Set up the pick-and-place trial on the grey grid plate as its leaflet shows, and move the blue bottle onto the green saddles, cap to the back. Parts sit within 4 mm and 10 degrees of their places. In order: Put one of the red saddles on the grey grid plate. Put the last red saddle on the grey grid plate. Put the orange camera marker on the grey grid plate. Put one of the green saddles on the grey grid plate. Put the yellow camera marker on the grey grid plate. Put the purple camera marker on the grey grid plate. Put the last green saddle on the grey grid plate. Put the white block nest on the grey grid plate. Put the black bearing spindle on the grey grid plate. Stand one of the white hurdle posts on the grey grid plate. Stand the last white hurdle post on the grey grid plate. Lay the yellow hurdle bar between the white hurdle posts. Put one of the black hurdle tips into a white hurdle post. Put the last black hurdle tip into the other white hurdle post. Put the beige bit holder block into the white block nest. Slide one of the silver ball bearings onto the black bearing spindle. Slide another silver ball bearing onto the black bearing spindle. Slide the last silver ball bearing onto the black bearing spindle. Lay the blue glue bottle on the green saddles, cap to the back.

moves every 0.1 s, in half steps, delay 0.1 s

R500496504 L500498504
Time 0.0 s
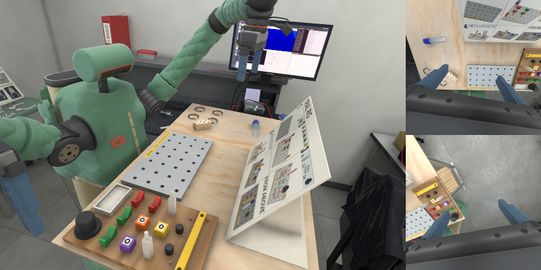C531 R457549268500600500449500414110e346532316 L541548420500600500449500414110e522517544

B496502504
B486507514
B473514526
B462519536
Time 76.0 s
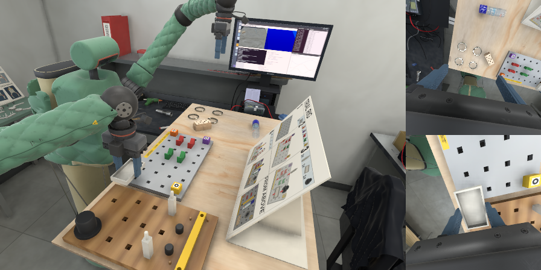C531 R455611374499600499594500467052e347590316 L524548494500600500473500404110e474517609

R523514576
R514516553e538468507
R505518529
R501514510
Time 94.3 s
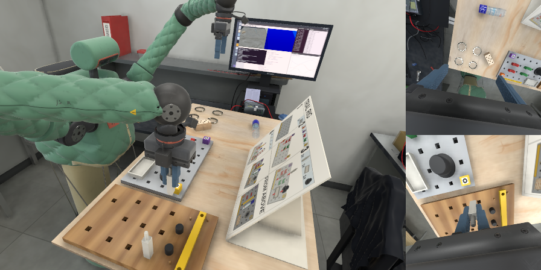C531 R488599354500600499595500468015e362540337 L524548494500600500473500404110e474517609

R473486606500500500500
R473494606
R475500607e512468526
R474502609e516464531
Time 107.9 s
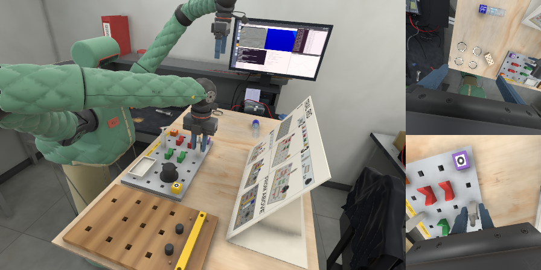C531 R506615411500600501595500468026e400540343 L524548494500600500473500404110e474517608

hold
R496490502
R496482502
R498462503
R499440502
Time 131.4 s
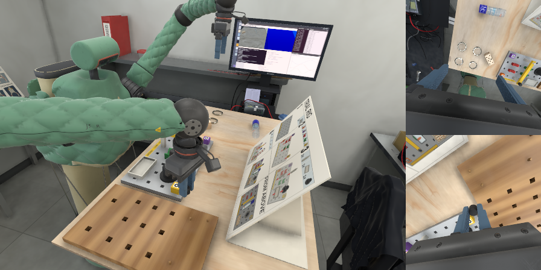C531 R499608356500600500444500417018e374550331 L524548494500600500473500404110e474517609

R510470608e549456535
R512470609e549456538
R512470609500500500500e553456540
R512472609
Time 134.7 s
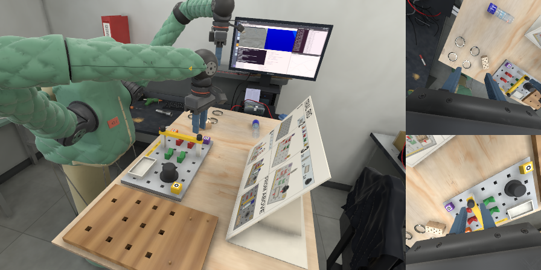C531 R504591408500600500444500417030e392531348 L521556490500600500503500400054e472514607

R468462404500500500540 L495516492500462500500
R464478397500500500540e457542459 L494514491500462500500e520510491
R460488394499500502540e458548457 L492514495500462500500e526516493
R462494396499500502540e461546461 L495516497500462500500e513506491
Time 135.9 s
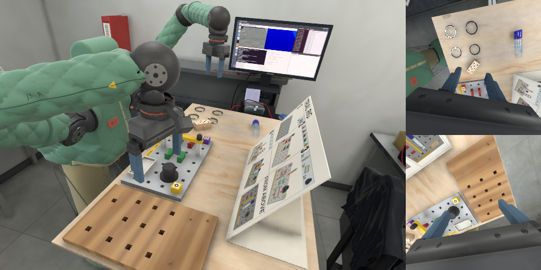C531 R482581342500600501445500417110e360558327 L518568485500600500578500437054e476517605

R462490398e479518492 L493514496500462500500e512502481
R462492398e477490507 L493516496500462500500e524512484
R465492402e479482511 L493516496500464500500
R470490417e489482510 L495514497499464502500
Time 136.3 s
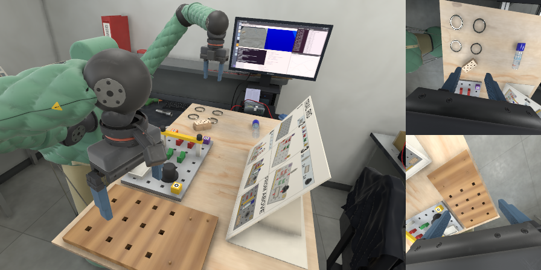C531 R474580319500600501445501417110e353562325 L517571483500600500592500461054e477517604

R473492434e495478511 L493512496500462500500
R482492458e500478512 L494516494500462500500e518508483
R490494482 L492514495498464499500e527516487
R499496497 L495518497498462499500
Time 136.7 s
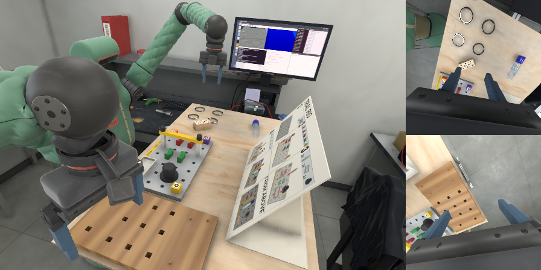C531 R468579303500600500445500417110e349559327 L516575481500600500600500492054e477517603

L495514497500462500500
L492514495500462500500e517506480
L491514492500462500500e522512483
L494516494500464500500
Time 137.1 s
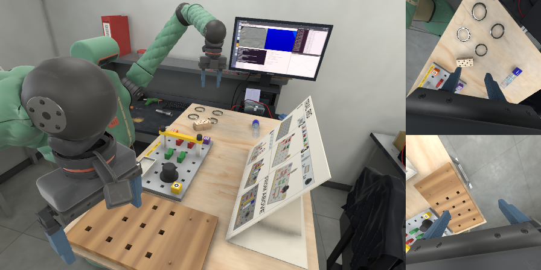C531 R469579303500600500445500417110e349559327 L515579480500600500598500517054e477516601

L495514497500464500500
L493514496500462500500e517508485
L493514496498462499500e523514486
L495516497498462499500
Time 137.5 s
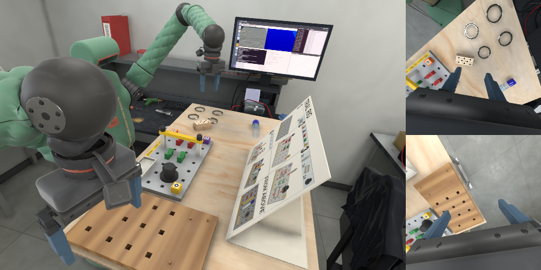C531 R469579303500600500445500417110e349559327 L514583478500600500590500544054e478516600

L493514496500462500500
R496496502 L492514495500462500500e518506478
L493514493500462500500e525514483
L496516495500462500500e511502479
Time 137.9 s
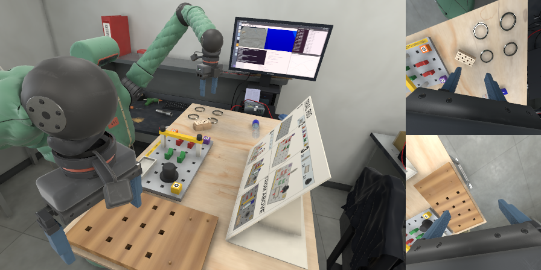C531 R469579303500600500445500417110e349559327 L513587476500600500571500570054e479517598

L493516496500462500500e497488472
L492514495500464500500e502494475
L492514495498464499500e521512482
L495514497500462500500e518510483
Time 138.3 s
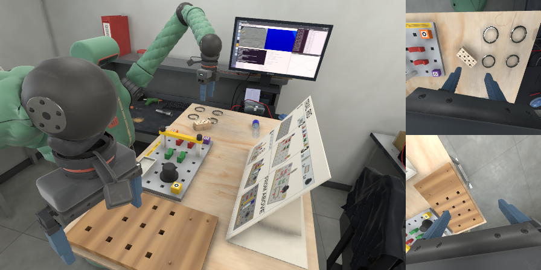C531 R469579303500600500445500417110e349559327 L512590474500600500551500586054e478515596

L497516498500462500500e504496474
L495516497500462500500e504496474
L493514496500464500500e521510482
L493516496500464500500e519510481
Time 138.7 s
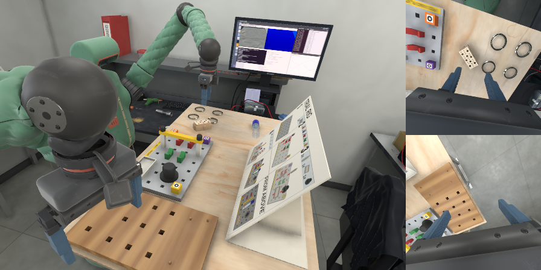C531 R469579303500600500445500417110e349559327 L511594473500600500525500597054e478515594

L495518497498462499500e505496477
L494516498498462499500e503496476
L494514498500464500500e521512482
L495518497500462500500e522512481
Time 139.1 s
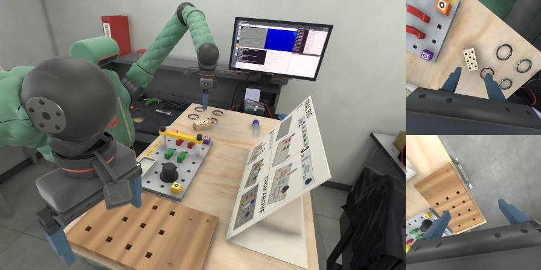C531 R469579303500600500445500417110e349559327 L510598472501600500497500600054e479514592

L497522498499462502500e507498474
L497526498500464500500e500492469
L495532497500466500500e514506474
L494542498500474500500e533524481
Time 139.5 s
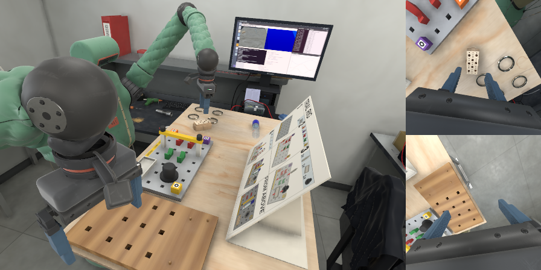C531 R469579303500600500445500417110e349559327 L510603470500600500469500595054e480514590

L496544500500484500500e535526482
L499532502e523516482
L499516502498498499500
L496504502
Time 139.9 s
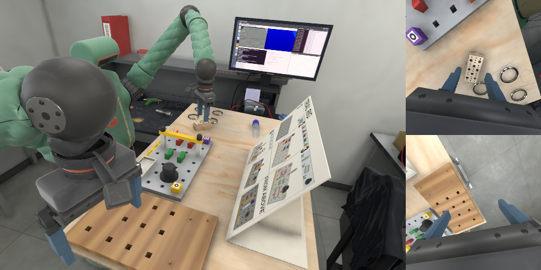C531 R469579303500600500445500417110e349559327 L510612470500600500456500590054e484518588

L495498504500500500500
hold
hold
hold
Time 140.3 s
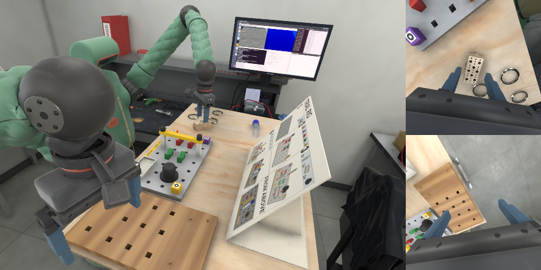C531 R469579303500600500445500417110e349559327 L509613470500600500456500590054e484518588

hold
R498494503 L498496503
L497494505
hold
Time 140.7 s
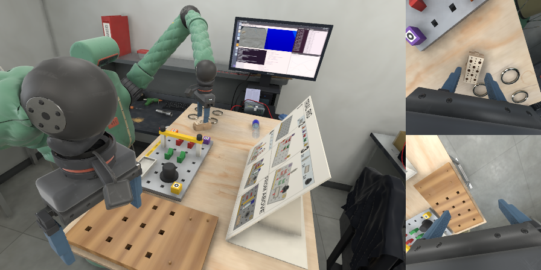C531 R469579303500600500445500417110e349559327 L509613470500600500456500590054e484518588

R497496505
hold
hold
L499510502
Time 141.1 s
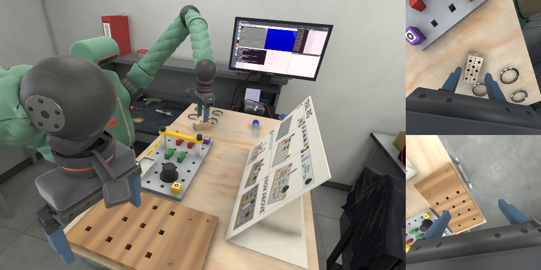C531 R469579303500600500445500417110e349559327 L509613470500600500456500590054e484518588

L500520500
L500526500
L499524502
L498514503
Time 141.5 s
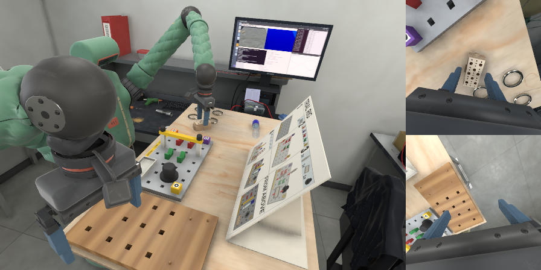C531 R469579303500600500445500417110e349559327 L509618469500600500456500590054e485519587

hold
hold
L498498503500500500468
hold
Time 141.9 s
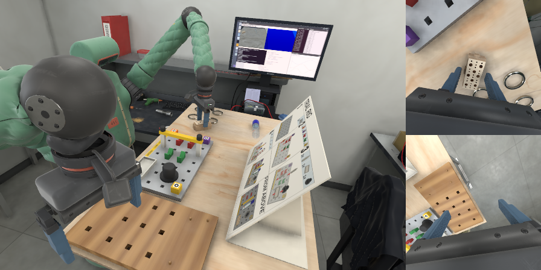C531 R469579303500600500445500417110e349559327 L509619470500600500456500590050e486519587

hold
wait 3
L499496502
L499492502
L498476503
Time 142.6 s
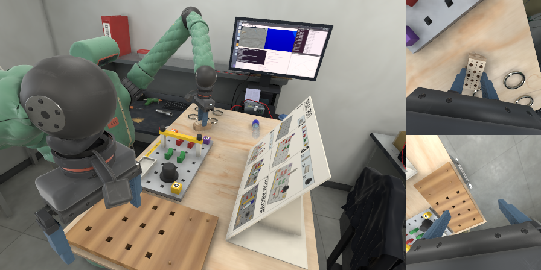C531 R469579303500600500445500417110e349559327 L509619469500600500456500590033e486519586

L496456502498504499500
L493438496498514499500
L490428489500524500500
L486428481500530500500e505498482
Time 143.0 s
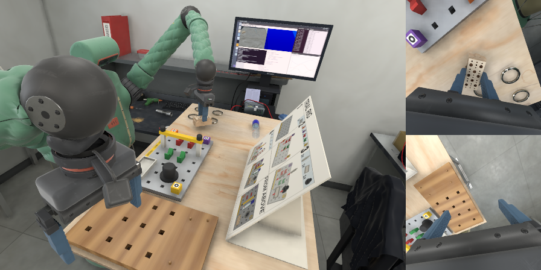C531 R469579303500600500445500417110e349559327 L509611469500600500460501592033e484518589

L484440476500534500500e509500475
L480450471500536500500e514504471
L477460469500536500500e517510466
L475468465500536500500e520510461
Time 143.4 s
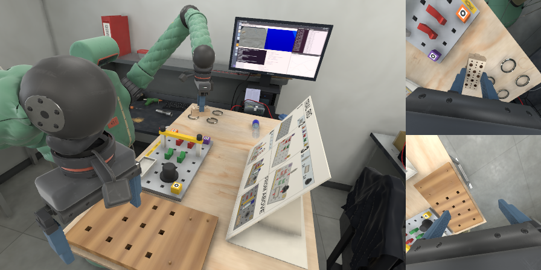C531 R469579303500600500445500417110e349559327 L505597462500600500487500599033e485518585

L474474462500538500500e522510455
L471480460500538500500e521510452
L470486457500538500500e520512449
L470488457499536502500
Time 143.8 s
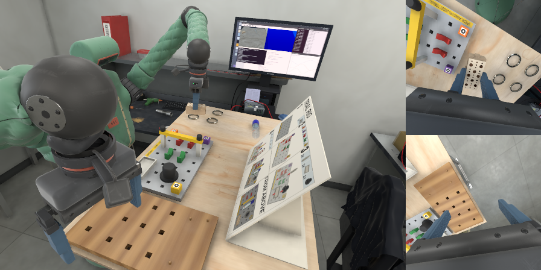C531 R469579303500600500445500417110e349558327 L500592455500600500512500599033e487519580

L470492457499536502500
L472494459498536499500
L471494456498536499500
L468494456500536500500
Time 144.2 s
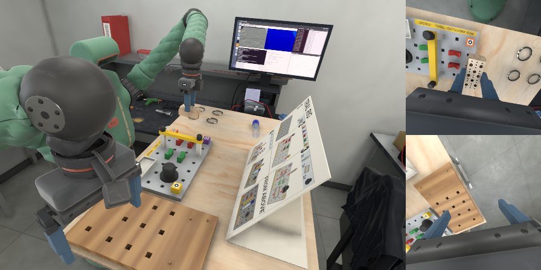C531 R469579303500600500445500417110e349558327 L494591445500600500539500592033e490521571

L468496456500538500500
L468494456500538500500e517516440
L470494457500536500500e514516440
L470496457500536500500e514518440
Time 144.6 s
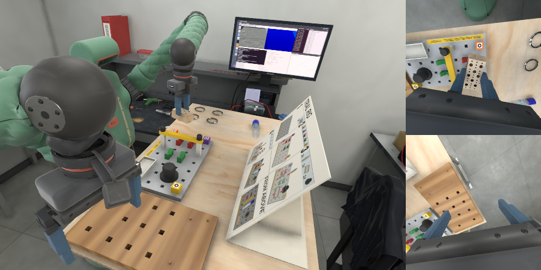C531 R469579303500600500445500417110e349558327 L488590434500600500563500577033e493523561

L468494456499538502500e513522438
L470494457499536502500
L470496457498536499500
L470494457498536499500
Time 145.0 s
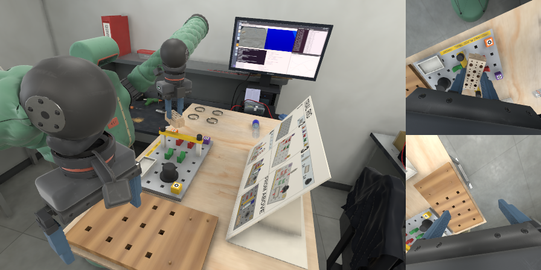C531 R469579303500600500445500417110e349558327 L482590424500600500582500557033e495526550

L468494456500538500500
L470494457500536500500
L470496457500536500500
L470496457500536500500
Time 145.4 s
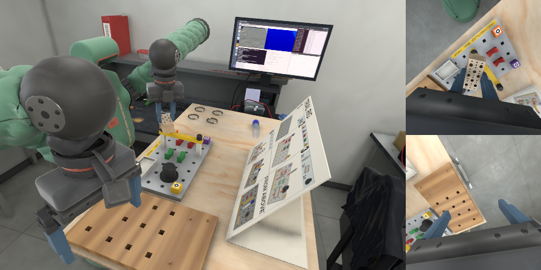C531 R469579303500600500445500417110e349558327 L476589414500600500595500532033e496530539

L472496459498536499500
L468498456497538501500e498524435
L468504456499538502500
L469510455500536500500
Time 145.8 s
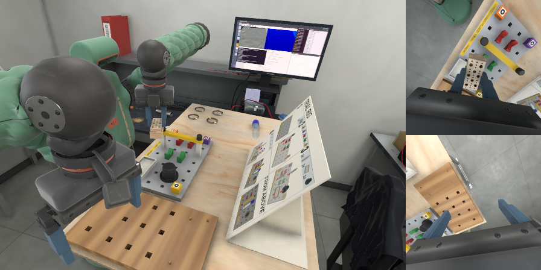C531 R469579303500600500445500417110e349558327 L469589404500600500600500504033e496534528

L469520455500536500500
L469536455500534500500
L472556461498528499500
L478566472498520499500
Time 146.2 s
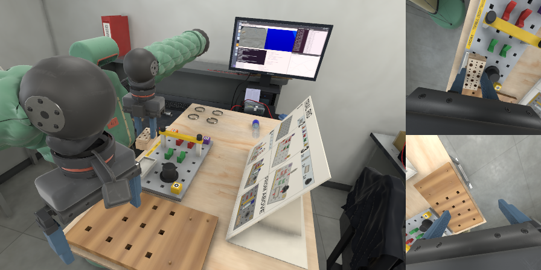C531 R469579303500600500445500417110e349558327 L462596392500600500597500475033e496542513

L487560487498510499500
L494544498499504502500
L498530503e505520482
L499514502500500500500e499510483
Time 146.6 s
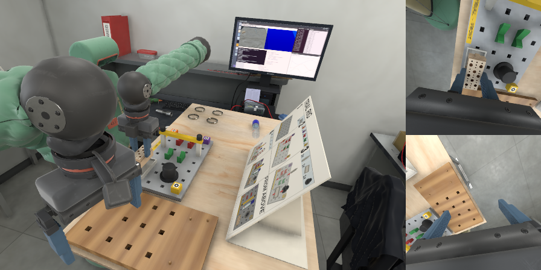C531 R469579303500600500445500417110e349558327 L460608389500600500595500468033e498546510

L498504503
L498500503
hold
L499498502
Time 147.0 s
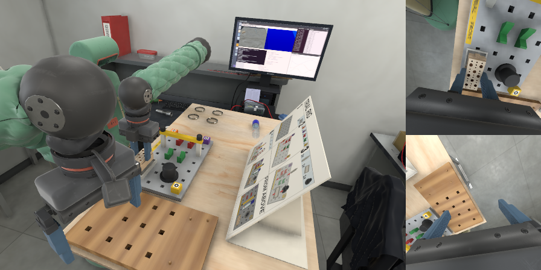C531 R469579303500600500445500417110e349558327 L460610389500600500595500468033e498546510

hold
hold
L498498503
L500502504498500499500
L500508504
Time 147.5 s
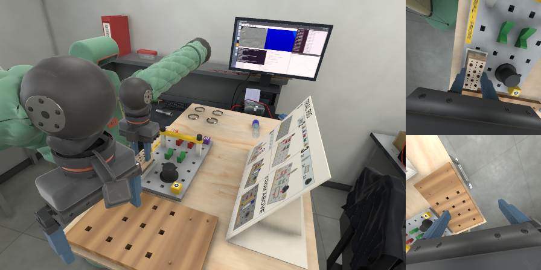C531 R469579303500600500445500417110e349558327 L460611389500600500595500468033e498546510

L498512503
L498512503
L499512502
hold
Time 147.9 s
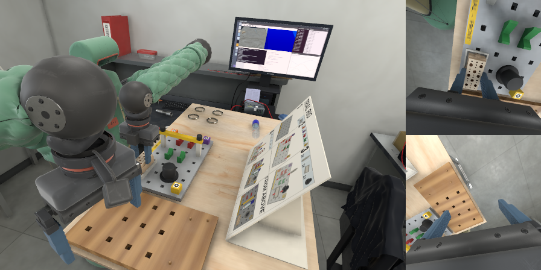C531 R469579303500600500445500417110e349558327 L460614389500600500595500468033e499548510

L498500503
hold
hold
L500498504500500500510
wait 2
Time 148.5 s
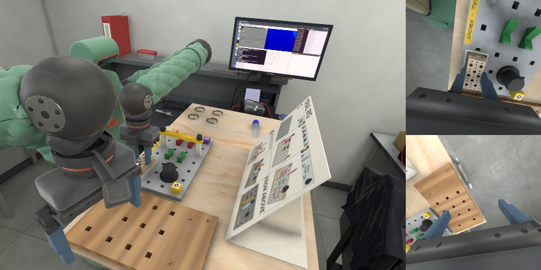C531 R469579303500600500445500417110e349558327 L460614389500600500595500468033e499548510

hold
hold
L498492503
L498482503
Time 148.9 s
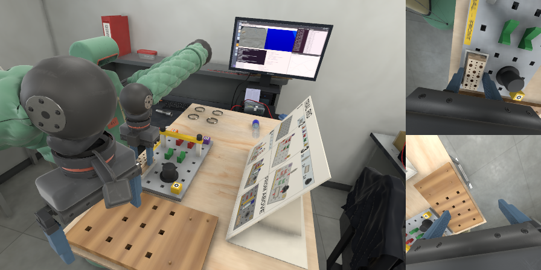C531 R469579303500600500445500417110e349558327 L460614389500600500595500468043e499548510

L500460504
L504438509
L512422529
L527418550500500500535
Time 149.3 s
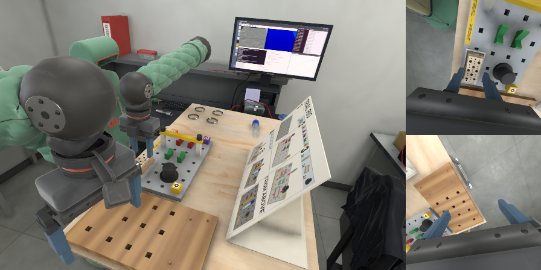C531 R469579303500600500445500417110e349558327 L461605390500600500595500468043e498545511

L541438573
L550464589e527496574
L558488596e531506581
L556502595e535516579
